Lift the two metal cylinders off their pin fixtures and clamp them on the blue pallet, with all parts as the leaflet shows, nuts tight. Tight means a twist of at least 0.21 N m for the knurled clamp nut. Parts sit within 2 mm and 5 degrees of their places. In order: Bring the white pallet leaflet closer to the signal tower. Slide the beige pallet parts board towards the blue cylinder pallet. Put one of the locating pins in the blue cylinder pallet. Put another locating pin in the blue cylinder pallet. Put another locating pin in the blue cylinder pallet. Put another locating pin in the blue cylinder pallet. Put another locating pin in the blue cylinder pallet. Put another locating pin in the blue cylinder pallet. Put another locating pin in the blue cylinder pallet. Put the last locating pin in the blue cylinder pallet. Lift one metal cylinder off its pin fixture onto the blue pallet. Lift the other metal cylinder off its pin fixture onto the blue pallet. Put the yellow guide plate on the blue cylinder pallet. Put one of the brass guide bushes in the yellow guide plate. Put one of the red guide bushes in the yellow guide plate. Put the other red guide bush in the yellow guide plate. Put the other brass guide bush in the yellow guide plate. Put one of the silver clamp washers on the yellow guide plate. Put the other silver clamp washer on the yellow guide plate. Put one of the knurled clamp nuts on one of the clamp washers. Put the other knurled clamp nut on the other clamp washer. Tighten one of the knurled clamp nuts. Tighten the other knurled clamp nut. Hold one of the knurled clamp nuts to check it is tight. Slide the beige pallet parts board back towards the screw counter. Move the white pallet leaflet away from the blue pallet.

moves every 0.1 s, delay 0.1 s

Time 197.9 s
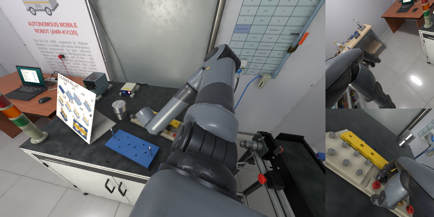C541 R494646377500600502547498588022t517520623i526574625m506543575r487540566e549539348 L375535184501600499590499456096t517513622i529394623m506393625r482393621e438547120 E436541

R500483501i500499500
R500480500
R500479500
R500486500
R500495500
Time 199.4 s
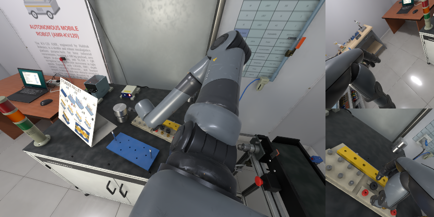C541 R494635377500600502547498588024t517518624i526574625m506543575r487540567e551529344 L375534184501600499590499456096t517513622i529394623m506393625r482393621e438546120 E436541

R500480500e500481500 L499480500e500480500
R500480500e500481500 L499481500e500481500
R500479500e500480500 L500480500e500480500
R500480500e500480501 L501479500e500480500
R500479500e499479501 L501478500e500479500
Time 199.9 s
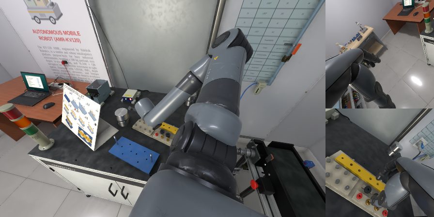C541 R494633377500600502547498588024t517518624i526574625m506543575r487540567e551527344 L375533184501600499590499456096t517513622i529394623m506393625r482393621e438544120 E436541

R500479500e499479500 L500479500e500479500
R500479500e500480500 L500480500e500480500
R500480500e500480500 L500480500e500480500
R500481500e499481501 L500481500e500481500
R500485500e499484503 L500485500e501484499
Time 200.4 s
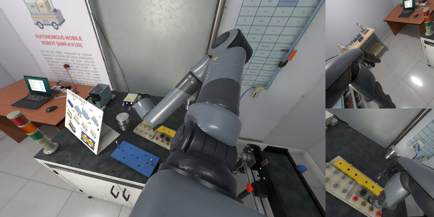C541 R494634377500600502547498588024t517518624i526574625m506543575r487540567e551529344 L375534185501600499590499456096t517513622i529394623m506393625r482393621e438545120 E436541

R500491500e499491503 L500491500
L500497500
hold
hold
hold
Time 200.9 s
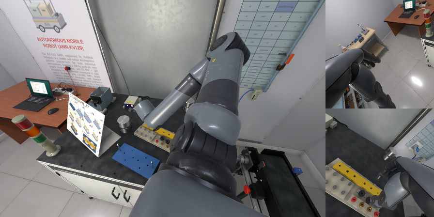C541 R494636377500600502548498588024t517518624i526574625m506543575r487540567e550530345 L375536184501600499590499456096t517513622i529394623m506393625r482393621e438547120 E436541

hold
B500500496
B500500484
B500500468
R502500501 L500499502 B500500461
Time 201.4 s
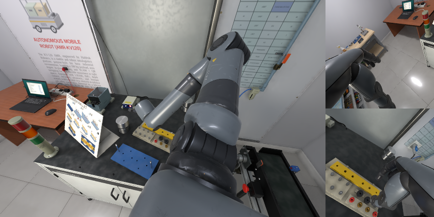C541 R494635377500600503547498588024t517518624i526574625m506543575r487540567e549530346 L375536185501600500590499456096t517513622i529394623m506393625r482393621e439547120 E436541

R502501501 B500500469
hold
R499499499 L500500498
R498498498
L499501496
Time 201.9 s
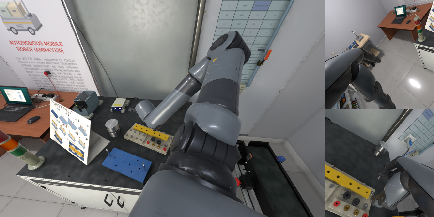C541 R494636377500600502547498588024t517518624i526574625m506543575r487540567e550530344 L375535184501600499590499456096t517513622i529394623m506393625r482393621e437547120 E436541

hold
hold
hold
hold
hold
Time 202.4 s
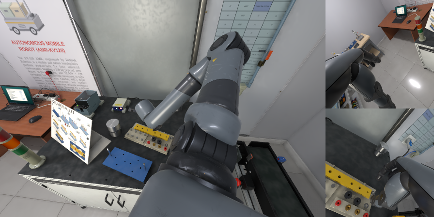C541 R494636377500600502547498588024t517518624i526574625m506543575r487540567e550530344 L375535184501600499590499456096t517513622i529394623m506393625r482393621e438547120 E436541

hold
E504503
E522513
E547528
E565538
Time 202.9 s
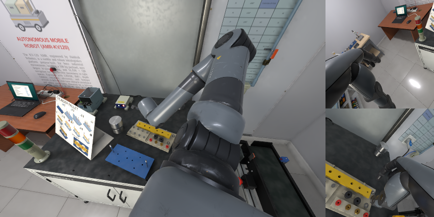C543 R500635378500600502551498586024t517518624i526574625m506543575r487540567e556530343 L373535191501600499588499452096t517513622i529394623m506393625r482393621e433546124 E439543

E563536
E541524
hold
hold
hold
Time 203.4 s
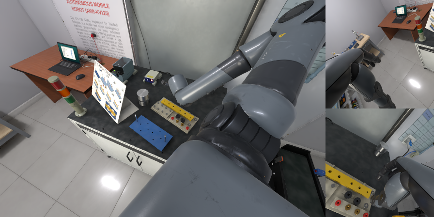C551 R536632375501600502571498571024t517518624i526574625m506543575r487540567e582527328 L367532225501600499573499432096t517513622i529394623m506393625r482393621e409544146 E453551

hold
hold
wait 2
Rt500495501i501506501m500501506
Rt500485502i501514502m500507525
Rt500478500i502525500m500531544
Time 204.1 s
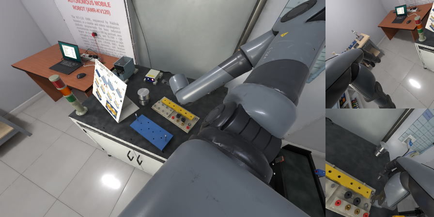C551 R537632375501600502571498570026t517517624i526575625m506543576r487540567e582527328 L367532226501600499573499432096t517513622i529394623m506393625r482393621e409544146 E453551

Rt501477498i502524498m500555542
Rt500482497m500551524
Ri501508498m500533507
Rm500516500
Rm500508499
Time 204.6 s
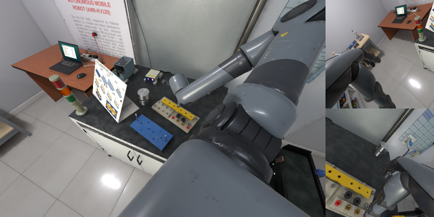C551 R537632375501600502571498570096t517489622i529604624m506599625r487540567e582527328 L367532226501600499573499432096t517513622i529394623m506393625r482393621e409544146 E453551

R499499500500498500500t500503501i500496501m500497499
R498496501500491500500t500509502i499491501m500490499
R496493502500485500500t500514502i499490501m500489500
R496493503500482500500t500515501i499491499m500488500
R495495502500482500500t500511500i499492499m500488500
